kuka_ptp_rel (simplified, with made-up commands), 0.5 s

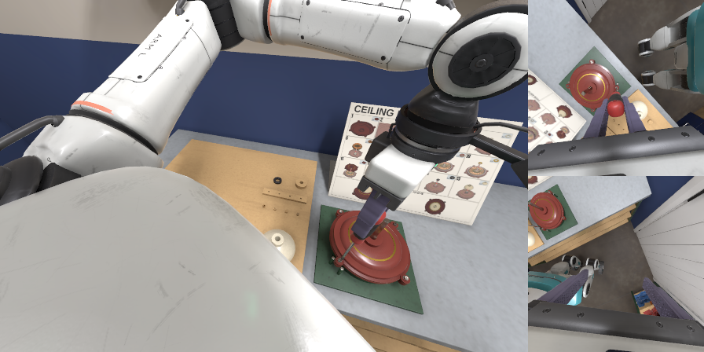R joints 18 132 14 105 -40 107 -159, 272 -380 430, 0 0 -100, 0 -100 0, 128. L joints 115 29 -98 112 111 -85 -11, 377 79 226, 1 -1 -100, -100 2 -1, 31. Torso joints 357. Base. Head 49 46. Camera 122 61 528, 45 53 -72, 76 -65 0

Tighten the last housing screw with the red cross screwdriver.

R: PTP_REL {A1 -0.03, A2 0.04, A3 0.04, A4 -0.09, A5 0.03, A6 0.06, A7 -0.03}
L: PTP_REL {A1 -4.86, A2 0.25, A3 5.59, A4 -0.34, A5 -2.68, A6 -4.37, A7 -56.10}
L: GRIP(0.0)
